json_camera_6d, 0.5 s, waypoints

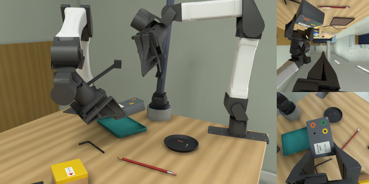R -61 56 768, 57 71 42, 44 17 -88, 59. L 17 -56 748, -38 62 -69, 86 -5 -52, 0. Camera 1178, 2 -96 -27
{"right": {"position": [-0.061, 0.056, 0.768], "rotation": [0.694, -0.688, 0.212, 0.436, 0.167, -0.884], "gripper": 0.059}, "left": {"position": [0.017, -0.056, 0.748], "rotation": [0.350, 0.785, 0.512, 0.856, -0.046, -0.515], "gripper": 0.000}}

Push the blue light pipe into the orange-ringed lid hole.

{"right": {"position": [-0.061, 0.067, 0.828], "rotation": [0.527, -0.664, 0.530, 0.759, 0.088, -0.645], "gripper": 0.055}, "left": {"position": [0.025, -0.101, 0.675], "rotation": [-0.125, 0.703, 0.700, 0.946, 0.298, -0.130], "gripper": 0.000}}
